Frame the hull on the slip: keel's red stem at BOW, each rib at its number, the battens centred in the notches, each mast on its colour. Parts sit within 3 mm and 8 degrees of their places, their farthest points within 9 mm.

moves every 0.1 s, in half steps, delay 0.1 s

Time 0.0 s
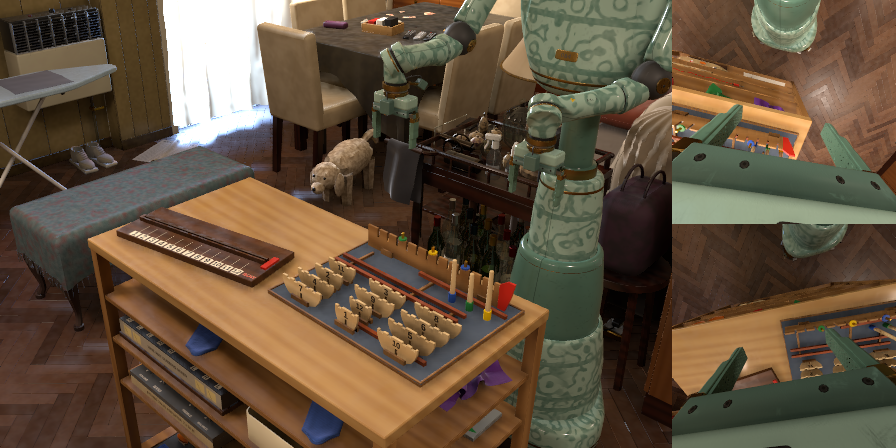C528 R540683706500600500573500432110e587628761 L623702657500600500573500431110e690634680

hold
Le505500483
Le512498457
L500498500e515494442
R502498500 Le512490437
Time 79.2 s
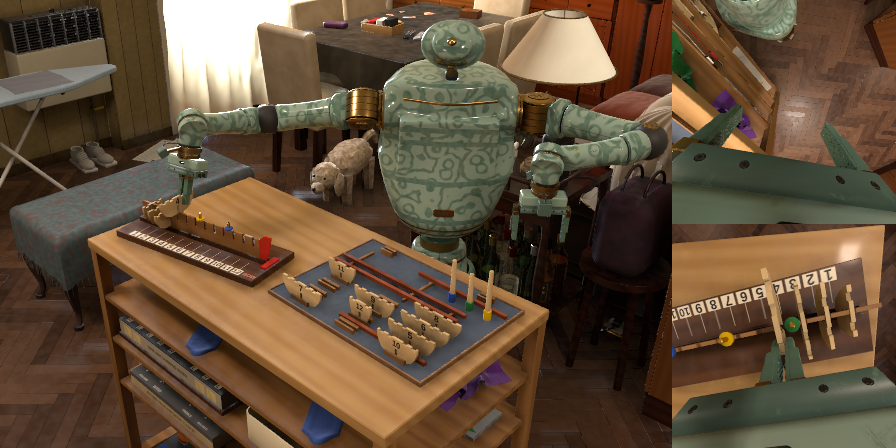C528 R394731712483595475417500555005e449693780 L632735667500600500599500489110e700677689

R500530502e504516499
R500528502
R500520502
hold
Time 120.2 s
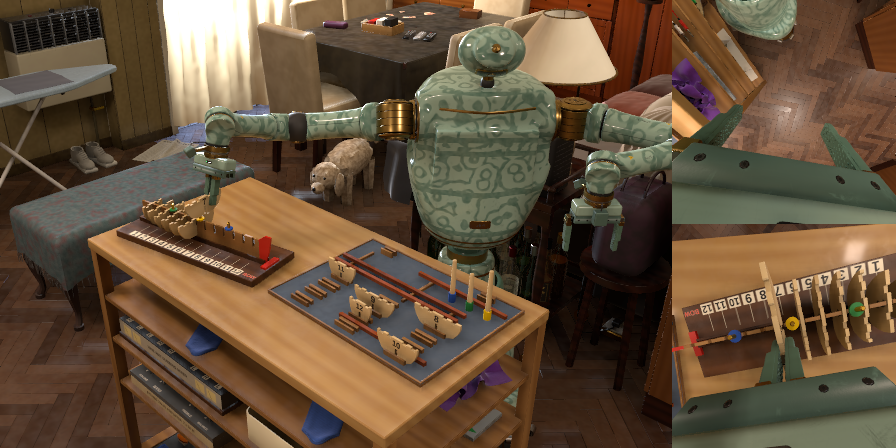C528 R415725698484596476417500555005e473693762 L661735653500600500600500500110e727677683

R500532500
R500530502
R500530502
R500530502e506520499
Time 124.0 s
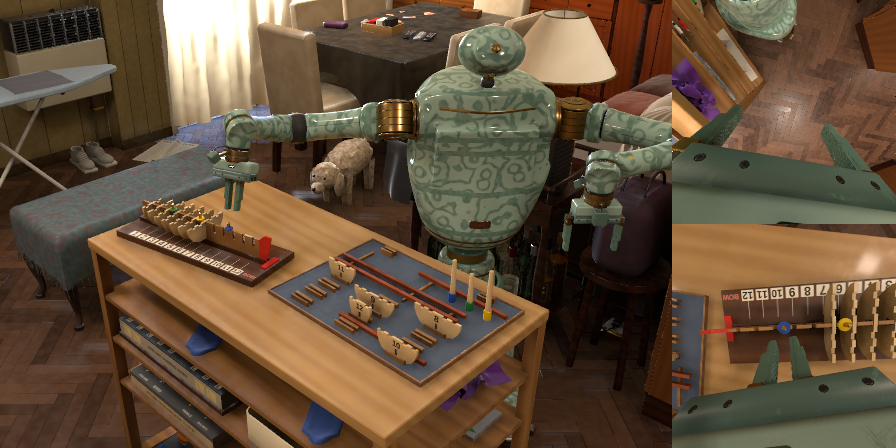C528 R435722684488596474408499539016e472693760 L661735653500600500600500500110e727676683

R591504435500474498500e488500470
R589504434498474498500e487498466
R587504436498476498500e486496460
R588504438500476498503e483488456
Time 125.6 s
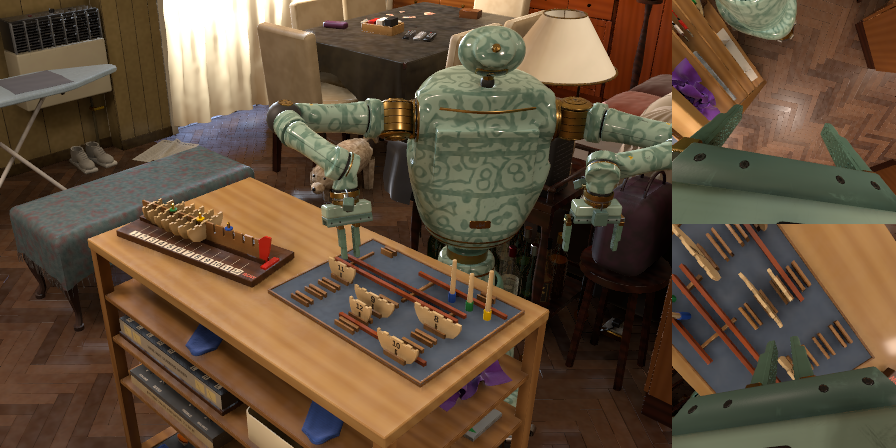C528 R513726627509596473406500466019e468666705 L661735653500600500600500500110e727676683

R589502436498476498500
R589504436498476498500
R589502436498474498500
R587502436498476498503
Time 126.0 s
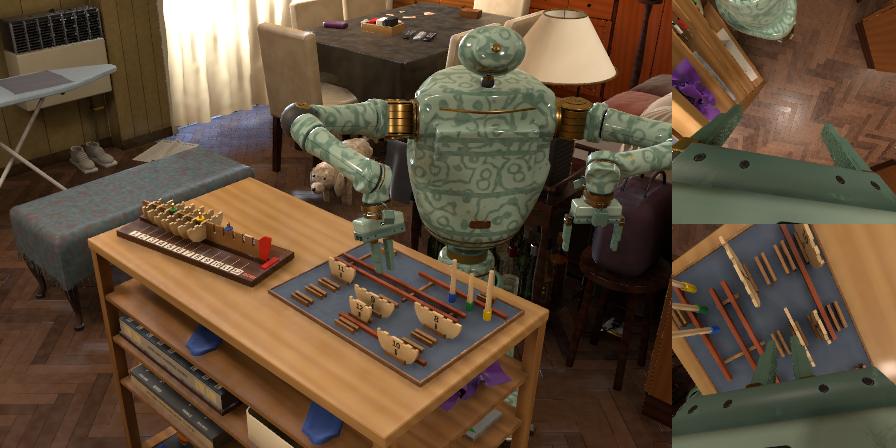C528 R532727613515596476414500449019e478660685 L661735653500600500600500500110e727676683

R587504436498476498500
R586510439498476500500
R570530450498480500500
R552548461498486498500
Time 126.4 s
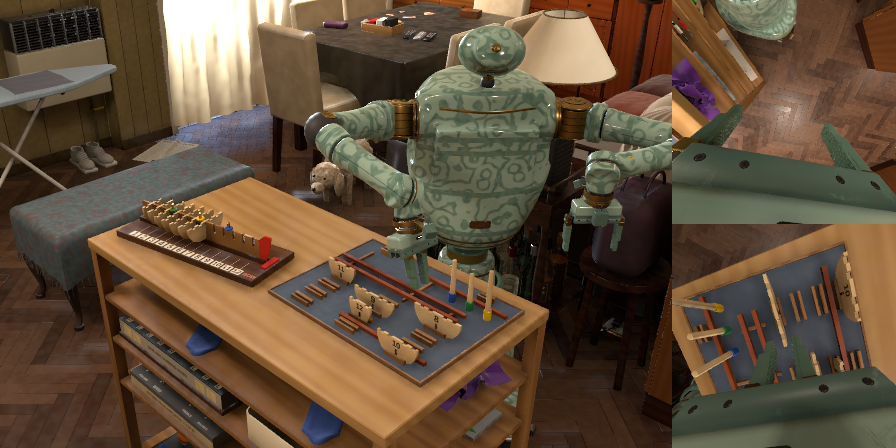C528 R551729600519596479425500434022e494660668 L661735653500600500600500500110e727676683

R524548479
R506536491
R500518498498500500500
hold
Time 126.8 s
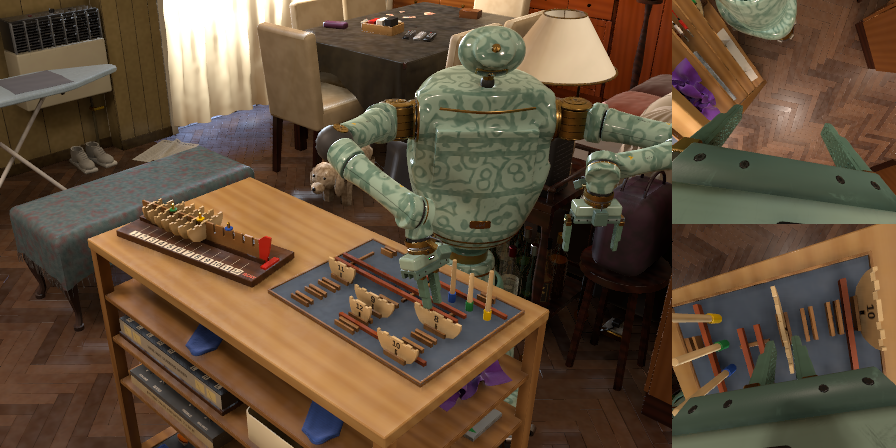C528 R556739596520596479428500431022e501666662 L661735653500600500600500500110e727676683

R500500500
hold
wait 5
R498512500
R496524503500500500496
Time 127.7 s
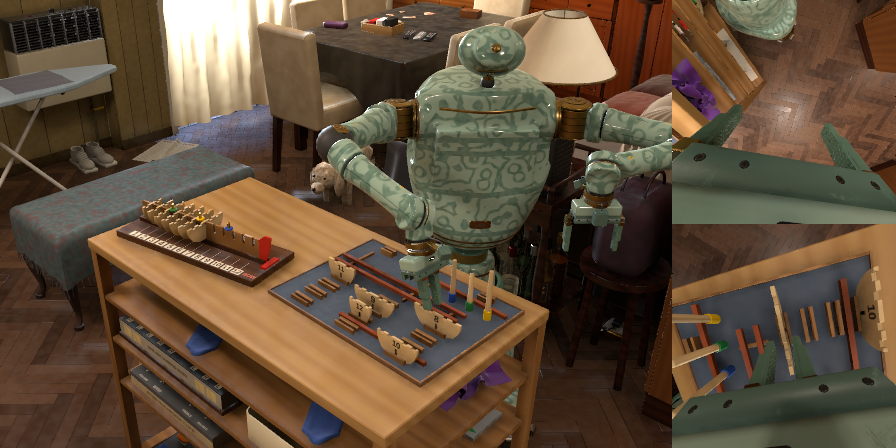C528 R556739596520596479428500431022e501667662 L661735653500600500600500500110e727676683

R498534502
R498538502
R500534502
R500526500
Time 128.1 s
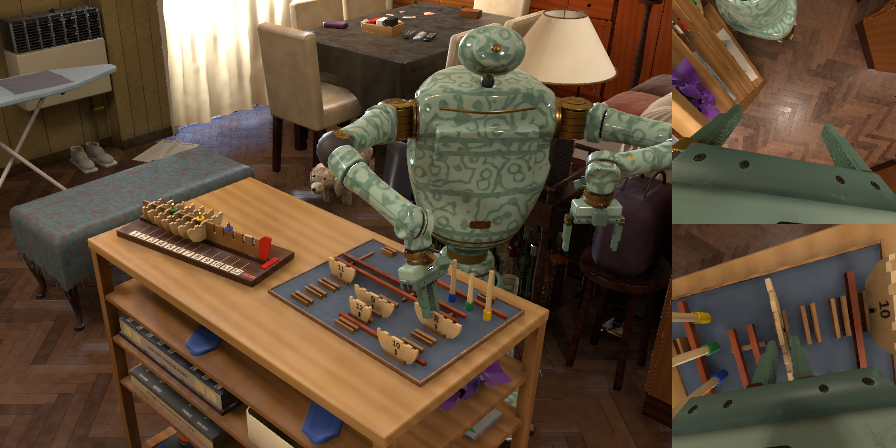C528 R555746596520596479428500431018e501671662 L661735653500600500600500500110e727676683

R500514500
R500502500500500500497
hold
R500498502500500500484
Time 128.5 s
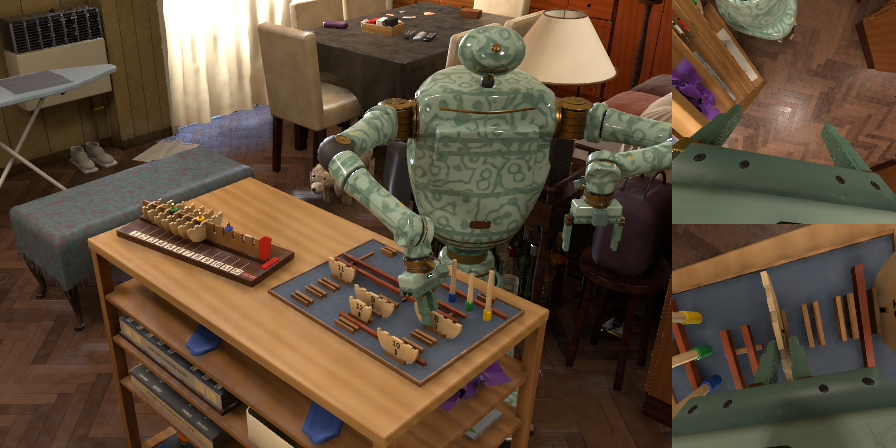C528 R556750596520596479428500431015e502673661 L661735653500600500600500500110e727676683

hold
hold
hold
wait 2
R498482500
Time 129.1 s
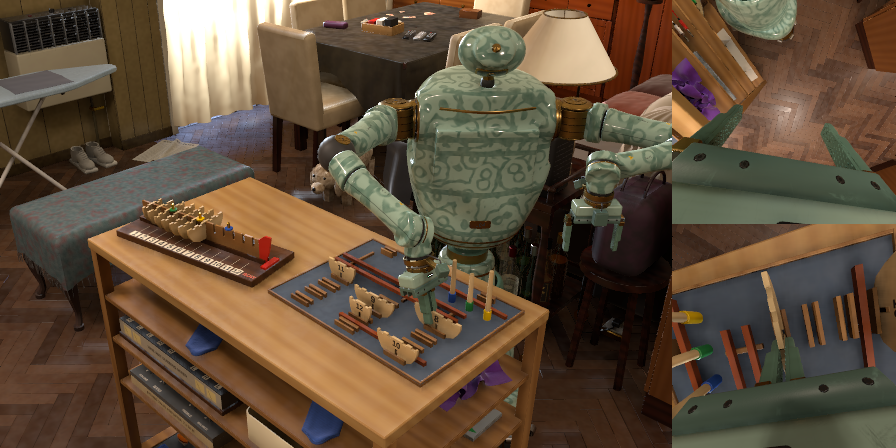C528 R556750596520596479428500431006e502673661 L661735653500600500600500500110e727676683

R496464503
R486442511500504500500
R472432522500508500500
R448440539500514500500
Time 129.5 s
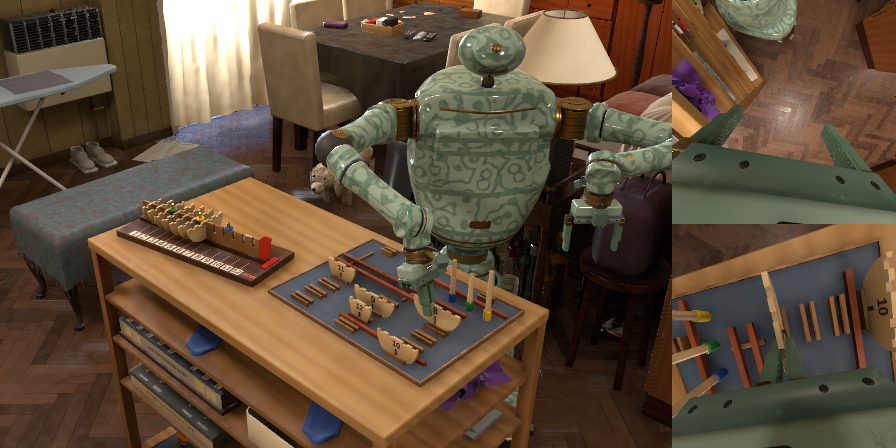C528 R554743597520596478427500432006e499669663 L661736653500600500600500500110e727676683

R427458553500520500500
R416476559502524500500e431480566
R414484559502526500500
R414486561500526500500
